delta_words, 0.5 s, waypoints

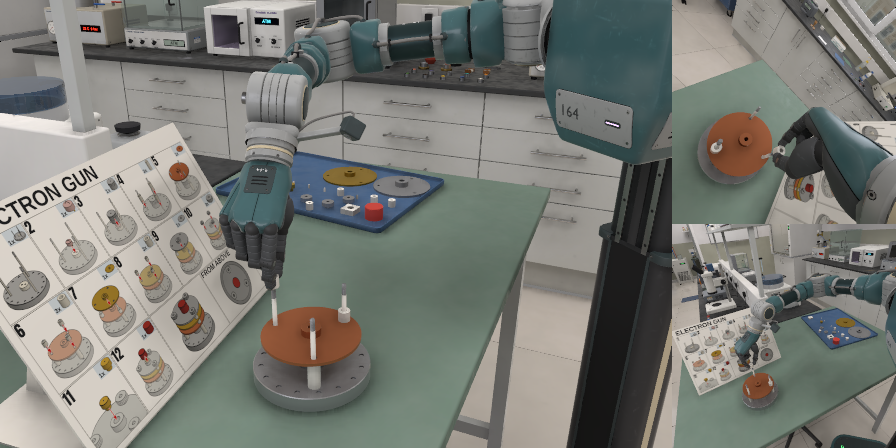R -83 385 704, 0 100 -1, -21 -1 -98, 3, tips 16 33 124, 16 58 126, 7 45 62, -10 43 56, -22 42 50. Base. Camera 523, 0 41 91, 100 1 0

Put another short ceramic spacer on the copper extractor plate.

R down 12 close 3t500511497i502490496m500500500r500499500l501500500 B500500500
